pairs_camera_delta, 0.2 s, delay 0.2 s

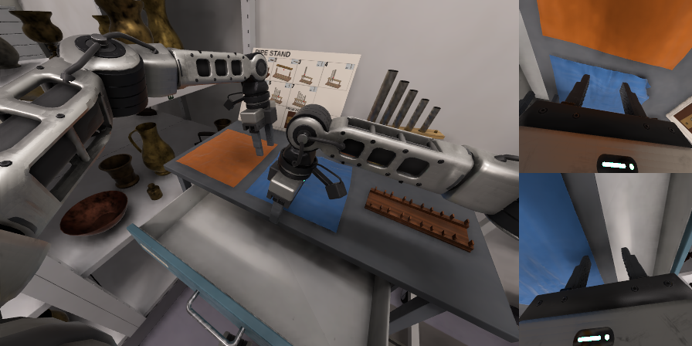R 51 83 426, -14 74 66, -51 51 -69, 56. L 17 -80 550, 17 82 55, 51 -55 66, 56. Base. Camera 1192, 0 -77 -64

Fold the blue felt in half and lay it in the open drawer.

R: position x=+85 y=-42 z=+34 rotation rx=+2.0 ry=-0.5 rz=+0.5 | L: position x=+17 y=+11 z=+7 rotation rx=+0.1 ry=+0.0 rz=+0.0 | base forward=+0 left=+0 turn_left=+0.0
